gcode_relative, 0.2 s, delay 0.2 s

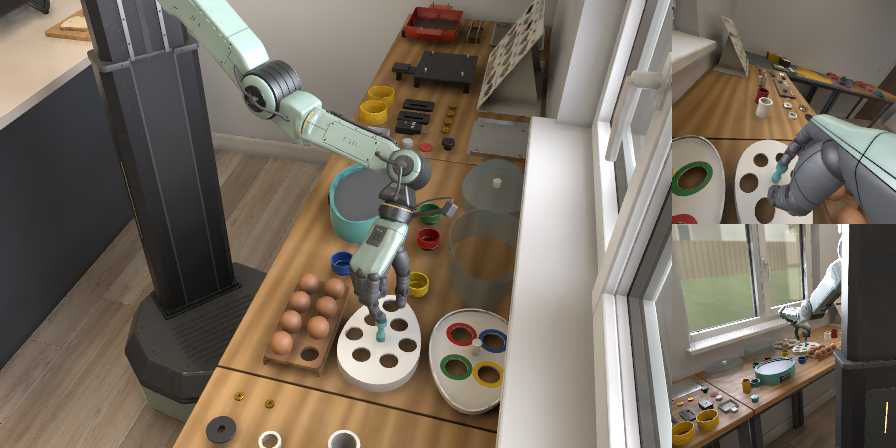R 790 101 93, 29 1 -96, 16 -99 4, 20, tips 20 28 149, 21 81 148, 8 53 90, -13 49 80. Base. Camera 1420 -422 957, -65 42 -63, 55 83 -1

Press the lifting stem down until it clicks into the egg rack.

G91 G1 X-0.4 Y-0.3 Z0.2 A0.0 B0.0 C0.0 S23.6
M100 (index) -1.2 2.1 1.6
